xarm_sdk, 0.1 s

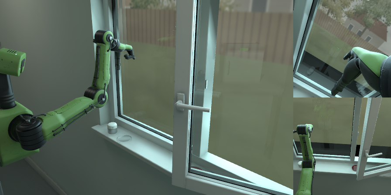R 639 -94 489, 31 8 -95, 95 2 31, 72, tips 15 -12 123, 16 105 124, 6 43 75, -10 40 66. Camera -259 -1172 811, 65 67 -35, 71 -70 -1
arm.set_servo_cartesian([639.0, -94.4, 489.0, 162.0, -3.9, 92.5])
arm.set_gripper_position(636)
arm.move_thumb(15.1, -12.3, 123.0)
arm.move_index(15.5, 105.5, 123.8)
arm.move_middle(5.8, 43.5, 74.7)
arm.move_ring(-10.1, 40.3, 66.1)

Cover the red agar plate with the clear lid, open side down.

arm.set_servo_cartesian([639.3, -78.5, 432.2, 160.6, -7.4, 93.1])
arm.move_thumb(14.9, -12.0, 123.1)
arm.move_index(15.7, 105.6, 124.2)
arm.move_middle(5.8, 43.5, 74.6)
arm.move_ring(-10.2, 39.9, 66.3)
